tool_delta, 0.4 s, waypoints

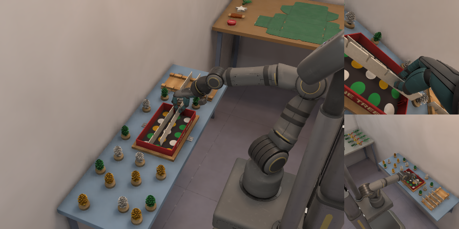R 24 888 1062, -16 99 -3, -89 -13 43, 0, tips 13 34 103, 17 43 105, 4 45 104. Base. Camera 966, 0 65 76, 100 0 0

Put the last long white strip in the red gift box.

R499499510500500500500t501511495i500492497m500496498 B500501500
